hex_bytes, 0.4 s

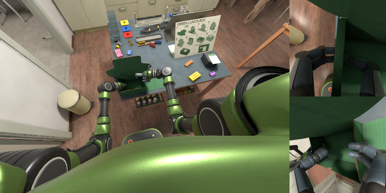R -43 732 487, -62 76 21, 78 61 10, 44, tips 0 -30 129, 12 32 132, -12 31 131. L -221 810 466, -12 86 50, 98 1 21, 4, tips 0 10 126, 12 -12 129, -12 -12 128. Base. Camera 821, 0 91 41, 100 0 0

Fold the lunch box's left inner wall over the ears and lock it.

88C85358D78272A71AA4C8008008008007A87DC8007CA7EE80D7FF7F9800800800FFF8007E67E98008277EB8008237F2800800800
